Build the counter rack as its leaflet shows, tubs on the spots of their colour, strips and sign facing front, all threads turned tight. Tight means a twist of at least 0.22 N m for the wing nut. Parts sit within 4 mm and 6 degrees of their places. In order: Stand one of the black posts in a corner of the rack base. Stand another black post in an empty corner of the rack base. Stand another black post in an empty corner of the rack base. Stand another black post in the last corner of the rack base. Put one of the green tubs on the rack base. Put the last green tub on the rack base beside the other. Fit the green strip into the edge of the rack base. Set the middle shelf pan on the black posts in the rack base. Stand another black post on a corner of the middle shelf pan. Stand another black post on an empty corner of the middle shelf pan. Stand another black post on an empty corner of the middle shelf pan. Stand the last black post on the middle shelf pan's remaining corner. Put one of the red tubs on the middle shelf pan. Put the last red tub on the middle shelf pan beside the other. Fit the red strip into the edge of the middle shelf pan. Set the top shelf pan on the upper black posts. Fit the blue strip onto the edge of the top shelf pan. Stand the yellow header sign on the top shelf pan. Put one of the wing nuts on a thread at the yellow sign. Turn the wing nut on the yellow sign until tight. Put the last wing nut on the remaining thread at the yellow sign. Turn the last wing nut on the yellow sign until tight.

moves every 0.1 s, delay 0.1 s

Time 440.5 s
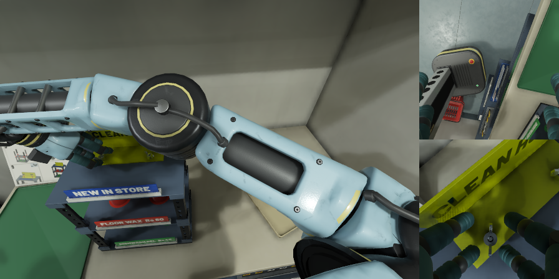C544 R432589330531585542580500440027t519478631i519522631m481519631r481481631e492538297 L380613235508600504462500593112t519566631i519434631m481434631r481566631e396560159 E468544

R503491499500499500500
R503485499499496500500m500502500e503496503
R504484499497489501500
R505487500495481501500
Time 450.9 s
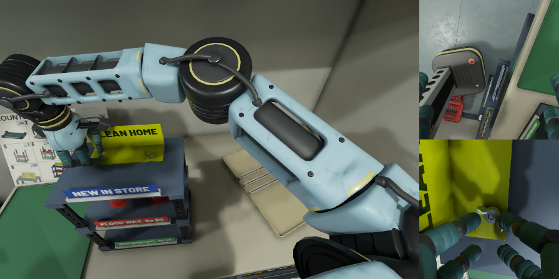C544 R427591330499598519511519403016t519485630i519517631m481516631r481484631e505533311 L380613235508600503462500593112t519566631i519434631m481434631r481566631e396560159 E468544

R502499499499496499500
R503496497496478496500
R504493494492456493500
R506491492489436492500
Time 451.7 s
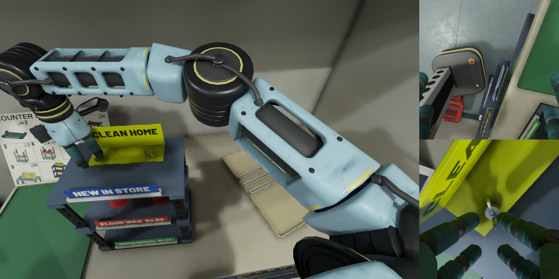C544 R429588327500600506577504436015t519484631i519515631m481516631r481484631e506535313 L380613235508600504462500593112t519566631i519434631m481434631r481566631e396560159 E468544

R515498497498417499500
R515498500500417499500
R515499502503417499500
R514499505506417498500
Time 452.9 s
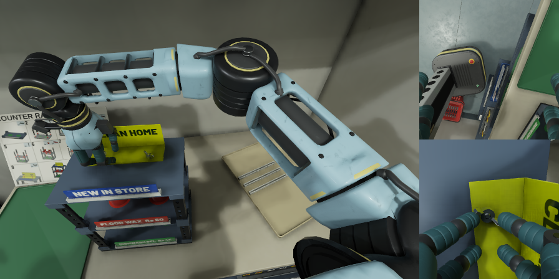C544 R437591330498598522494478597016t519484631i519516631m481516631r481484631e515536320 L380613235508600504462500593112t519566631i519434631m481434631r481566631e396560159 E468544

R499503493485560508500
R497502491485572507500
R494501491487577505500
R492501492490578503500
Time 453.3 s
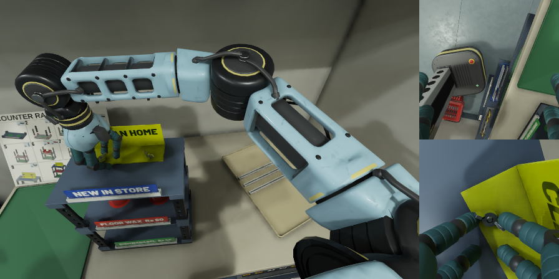C544 R436592328499600510542492590017t519483631i519516631m481516631r481484631e514537320 L380613235508600503462500593112t519566631i519434631m481434631r481566631e395560159 E468544

R490500493493579502500t500501499
R490500495496579501500i500499500
R489500498499580500500
R489500500501580501500
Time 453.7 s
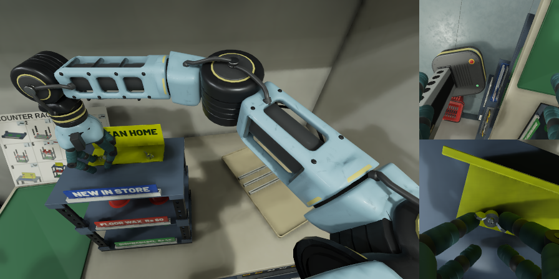C544 R433592326500600501595500530017t519484631i519517631m481516631r481484631e510538318 L380613235508600503462500593112t519566631i519434631m481434631r481566631e396560159 E468544

R489500502504580502500i500498500
R491499504507580504500
R492499506509579505500
R494498508511579508500
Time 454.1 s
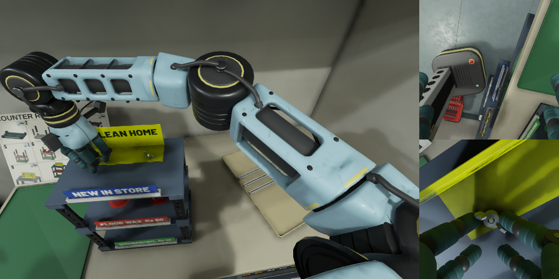C544 R430592326500600504586502449017t519484631i519517631m481516631r481484631e506538314 L380613235508600503462500593112t519566631i519434631m481434631r481566631e396560159 E468544

R496498509513577511500t500500501i500498499e496487492
R498497507516567513500
R500496506517552513500
R501496502508524506500i500498500
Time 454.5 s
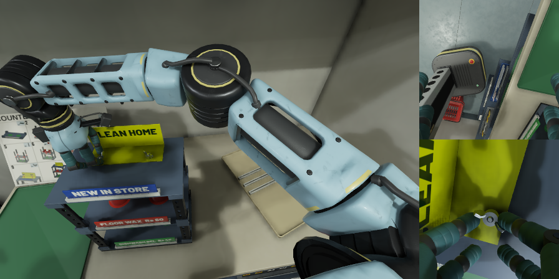C544 R428592329499598518523517404016t518484631i519516631m481516631r481484631e505534312 L380613235508600503462500593112t519566631i519434631m481434631r481566631e396560159 E468544

R502496500497495499500
R502494496488466492500
R504493493485445489500
R506491491486431489500i500498499
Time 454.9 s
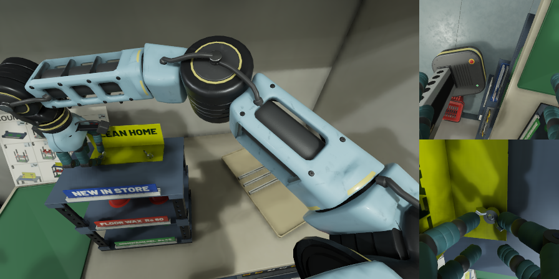C544 R427591330498598521512521403016t519484632i519516631m481516631r481484631e505533312 L380613235508600504462500593112t519566631i519434631m481434631r481566631e395560160 E468544

R508491491487423491500
R511492491489419494500i500501499
R513494493492418496500i500502500
R515496495495417498500
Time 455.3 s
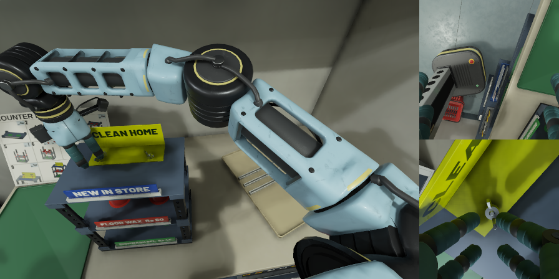C544 R429588327500600506577504436014t519484632i519514631m481516631r481484631e506535313 L380613235508600504462500593112t519566631i519434631m481434631r481566631e396560159 E468544

R515497498498417499500
R515498500500417499500
R515499502502417499500
R514500504506417498500
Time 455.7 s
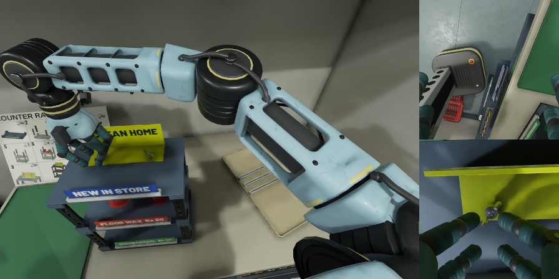C544 R433587326500600501596500528016t519484632i519516631m481516631r481484631e510536317 L380613235508600504463500593112t519566631i519434631m481434631r481566631e396560159 E468544

R513500506509417497500
R511499508512418495500
R508500509514422493500e507494503
R506506508515434492500
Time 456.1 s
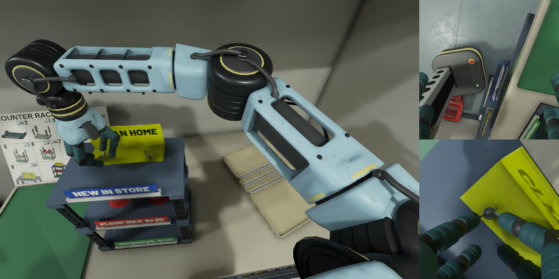C544 R436587328499600508550493586016t519484632i519516631m481516631r481484631e514536320 L380613235508600504462500593112t519566631i519434631m481434631r481566631e396560159 E468544

R503513505514452493500
R502514502506482497500
R501511498496511501500
R500507495489540505500
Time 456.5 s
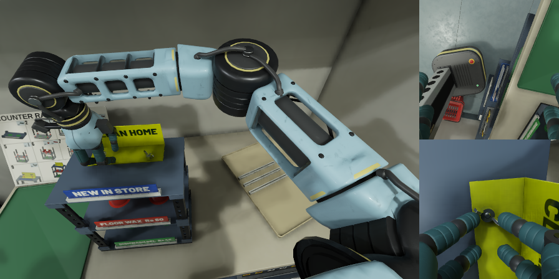C544 R437590330498598522494478597016t519484632i519516631m481516631r481484631e515535320 L380613235508600504462500593112t519566631i519434631m481434631r481566631e396560159 E468544

R499504492485560507500
R497502491486572507500t500500499
R494501491487577506500i500499500
R492500492490579504500
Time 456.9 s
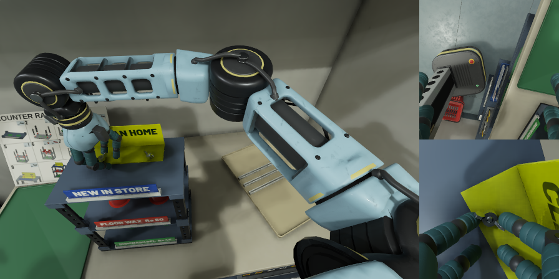C544 R436592328500600510542491590017t518484631i519517631m481516631r481484631e514538320 L380613235508600503462500593112t519566631i519434631m481434631r481566631e395560159 E468544

R491500493493579502500
R489500496496579501500
R489500498499579500500
R489500500502580501500i500498500
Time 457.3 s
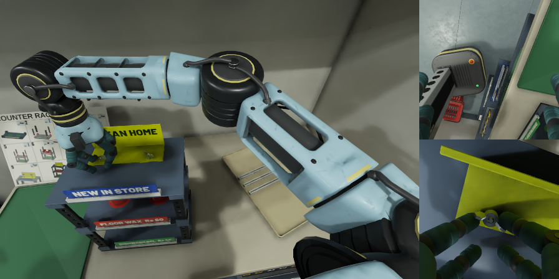C544 R433592326500600501595500530017t518484631i519517631m481516631r481484631e510539318 L380613235508600503462500593112t519566631i519434631m481434631r481566631e395560159 E468544

R489500502504580502500
R491499504507580504500
R492499506509580506500e492491490
R494498508511579508500e494488491
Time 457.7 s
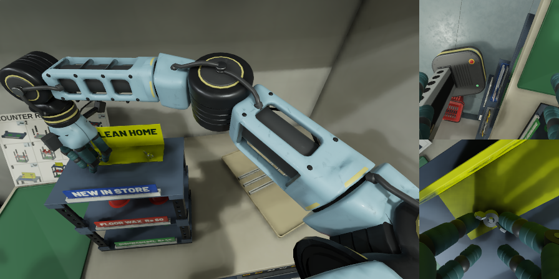C544 R429592326500600504586502449017t518484631i519517631m481516631r481484631e506538314 L380613235508600503462500593112t519566631i519434631m481434631r481566631e396560159 E468544

R496498509513577511500t501501501i500498500
R498497507516567513500
R500497506517552512500i500498500
R501496502508524506500
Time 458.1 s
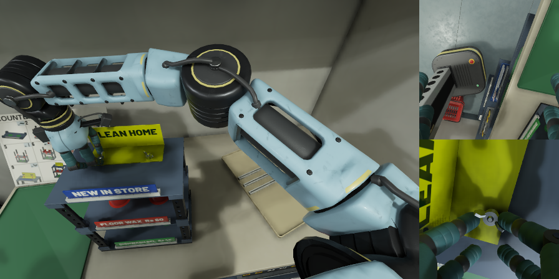C544 R428592329499598518523517404016t519484632i519516631m481516631r481484631e505534312 L380613235508600503462500593112t519566631i519434631m481434631r481566631e395560159 E468544

R501497500497499500500
R501497499492488497500
Rt500500499
Ri500498499
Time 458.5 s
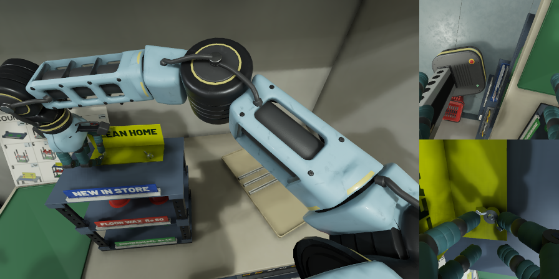C544 R427591330498598521508521403016t519484632i519516632m481516631r481484631e505534312 L380613235508600503462500593112t519566631i519434631m481434631r481566631e396560159 E468544

hold
R502499499500499500500t499500500
hold
R502499499499496499500i500498499
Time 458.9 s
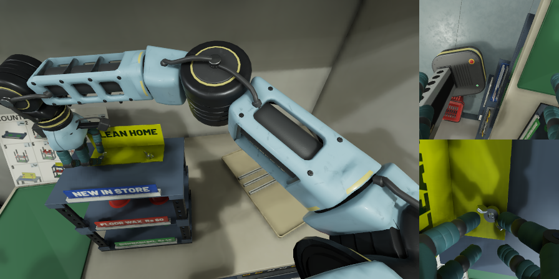C544 R427591330499598519512519402016t519484631i519516631m481516631r481484631e505534312 L380613235508600504462500593112t519566631i519434631m481434631r481566631e396560159 E468544

R503496497496478496500
R504494494492456493500
R506491492489436492500
R508491491488425492500i500500499
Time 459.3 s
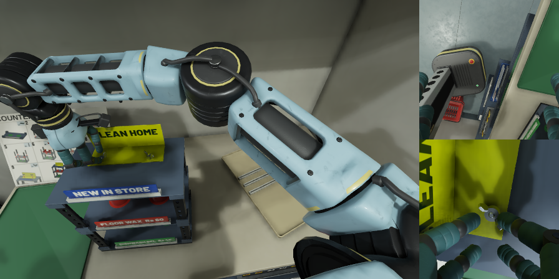C544 R427590329499599516528515405015t518484631i519515631m481516631r481484631e505534312 L380613235508600504462500593112t519566631i519434631m481434631r481566631e396560159 E468544

R511492492490420494500i500501500
R513494493492418496500
R514496495495417498500
R515498497497417499500
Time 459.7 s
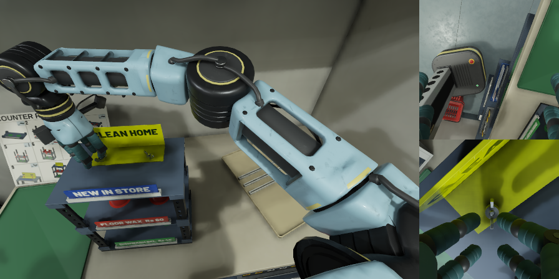C544 R430588326500600503589502454015t518484631i519515630m481516631r481484631e506536314 L380613235508600504462500593112t519566631i519434631m481434631r481566631e396560159 E468544

R515499499500417499500
R515500502503417499500
R514499505506417498500
R513499506509417497500
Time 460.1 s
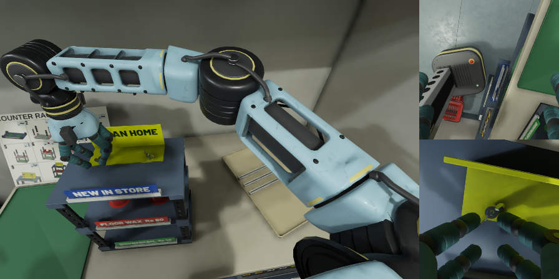C544 R434588326500600501592500538015t518484631i519515631m481516631r481484631e510537318 L380613235508600504462500593112t519566631i519434631m481434631r481566631e396560159 E468544

R511499508512418495500
R508500509514422493500
R506506508515434492500
R504513505514452493500e503498501
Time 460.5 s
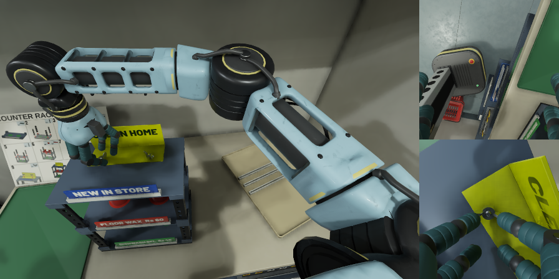C544 R437588328499599512531489595015t518484631i519515631m481516631r481484631e514537320 L380613235508600504462500593112t519566631i519434631m481434631r481566631e396560159 E468544

R503514502506482497500
R502511498496511502500
R500506495488540505500
R498504492485560507500
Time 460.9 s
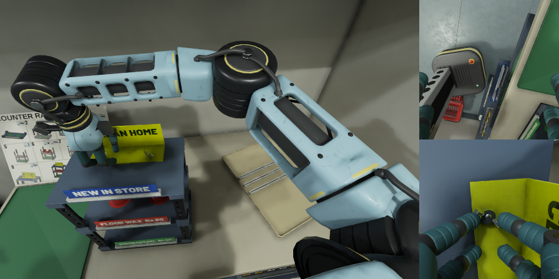C544 R437591330498598521497479598015t518484631i519516631m481516631r481484631e515536321 L380613235508600504462500593112t519566631i519434631m481434631r481566631e396560159 E468544

R496502491486572506500
R494501491487577505500
R492500492491579504500t501499500
R491500494493579502500
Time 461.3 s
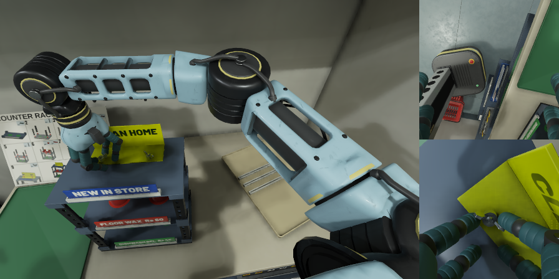C544 R436592327500600506560495580016t518484631i519516631m481516631r481484631e512539320 L380613235508600504463500593112t519566631i519434631m481434631r481566631e395560159 E468544

R489500496496579501500
R489500498498580501500i500500501
R489500500502580501500
R489500502504580502500
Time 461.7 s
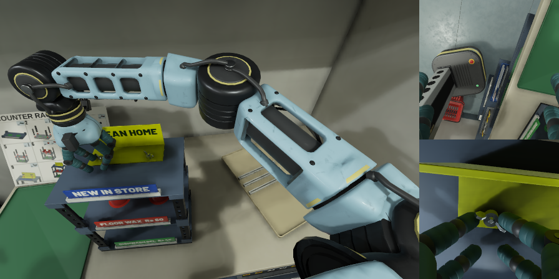C544 R432592326500600500600500510017t519483631i519517631m481516631r481484631e509539317 L380613235508600503462500593112t519566631i519434631m481434631r481566631e395560159 E468544

R490500504507579503500t500501500i500498500
R492499506509579505500
R494498508511579508500e494488491
R496498508514578511500i500498499
